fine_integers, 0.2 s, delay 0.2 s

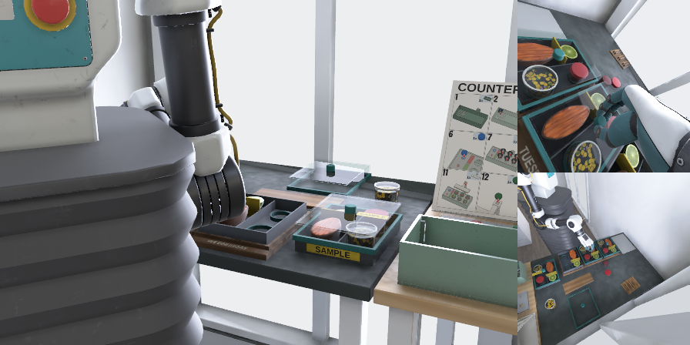R 414 -300 88, 0 -3 -100, 92 -38 1, 13, tips 15 32 124, 24 61 125, 6 61 124, -10 42 56, -22 42 51. Base. Camera -701 4 439, 88 -37 -28, -39 -92 -2
41394,-29986,8763,25923,17309,-299,1349,1521,3238,12394,2396,6094,12499,590,6080,12441,-1047,4244,5599,-2206,4187,5092,0,0,0

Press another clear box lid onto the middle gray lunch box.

41432,-29836,8452,26076,17420,34,59,1615,4697,11956,2237,5259,12208,570,5436,12160,-1066,4262,5565,-2166,4192,5104,-3,1,-2
